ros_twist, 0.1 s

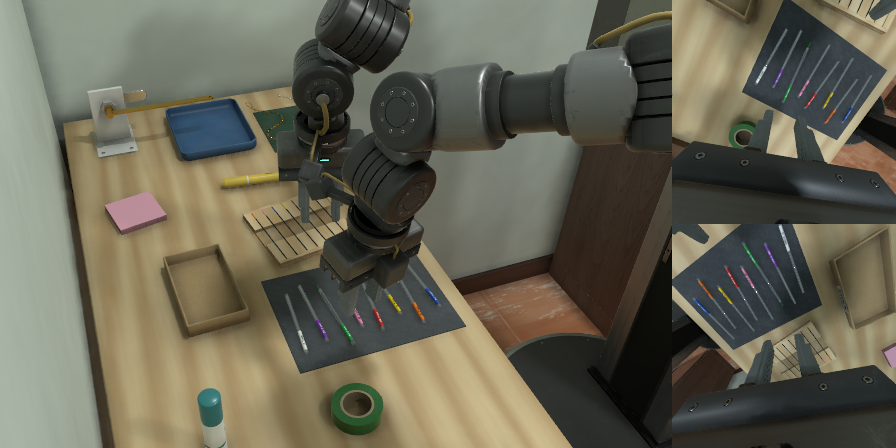R 615 -62 122, -1 -6 -100, 96 -26 1, 30. L 617 89 100, 3 -18 -98, -96 -27 2, 30. Camera 879 660 721, -29 -72 -63, -93 36 2

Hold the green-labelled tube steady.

right_twist: {linear: {x: 0.035, y: 0.073, z: -0.097}, angular: {x: -0.02, y: 0.05, z: 0.64}}
right_gripper: {position: 0.030}
left_twist: {linear: {x: 0.003, y: -0.042, z: -0.127}, angular: {x: 0.01, y: -0.10, z: -0.54}}
left_gripper: {position: 0.030}
